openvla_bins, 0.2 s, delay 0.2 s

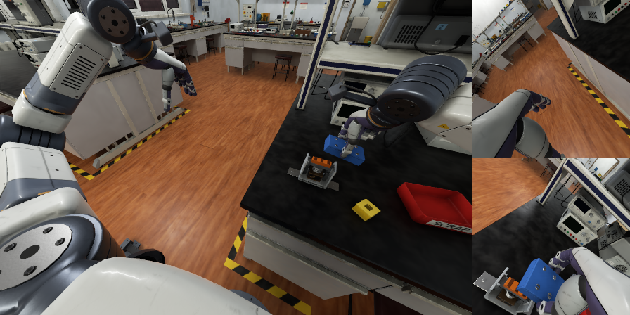R 307 -32 447, 0 72 70, 44 -63 64, 51, tips 15 14 125, 25 79 125, 7 80 125, -10 43 56, -22 42 51. L -168 -177 477, 0 72 70, -44 63 -64, 96, tips 15 12 123, 21 -106 124, 4 -106 125, -13 -107 122, -28 -104 102. Base. Camera 449, 0 -72 -70

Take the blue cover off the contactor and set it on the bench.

158 144 137 128 128 128 97 128 128 128 128 128 128 128 128 128 128 128 128 128 128 128 128 128 128 128 128 128 255 128 128 128 128 128 128 128 128 128 128 128 128 128 128 128 128 128 128
